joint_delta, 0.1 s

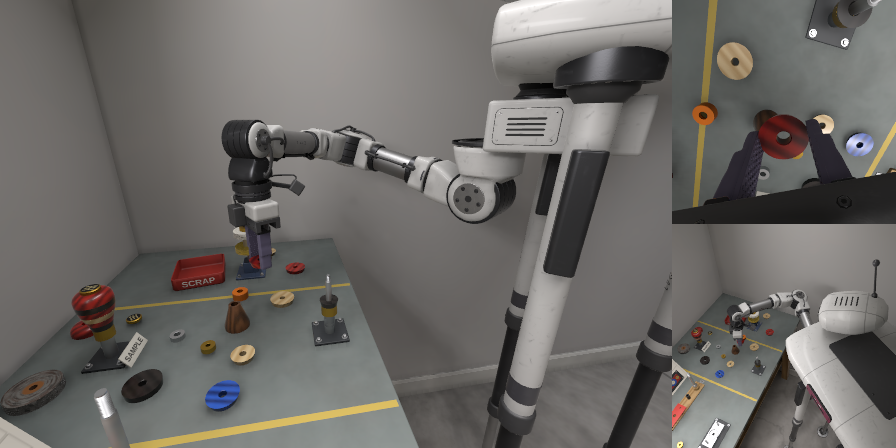R joints 18 101 -79 110 -76 96 27, 594 285 164, 1 0 -100, -92 39 -1, 42. Torso joints 636. Base. Camera 192 670 421, 48 -81 -33, -87 -50 -2

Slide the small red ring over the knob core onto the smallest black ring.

R528507524591531494567490 B500500500
